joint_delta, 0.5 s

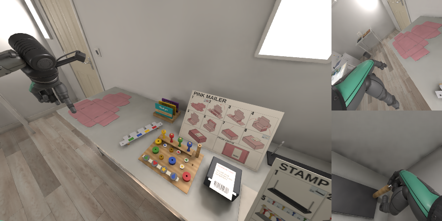R joints 93 85 -117 57 105 -25 6, 437 -737 83, 8 1 -100, 81 -58 6, 18, tips 17 24 106, 17 69 108, 6 45 68, -10 41 60, -22 41 55. L joints 114 84 -92 116 61 -106 87, 427 452 328, 1 0 -100, -42 -91 -1, 96, tips 15 12 123, 24 -106 124, 6 -107 125, -10 -40 66, -21 -39 59. Torso joints 292. Base. Head 9 31. Camera 123 13 564, 80 13 -59, 15 -99 -1

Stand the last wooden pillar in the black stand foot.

R523517516517459472518501t500500500i500501500m500499506r500499506l501498504 L500500500500500500500500t501500500i500500500m499500500r500500500l500500500 B500500500 E500500
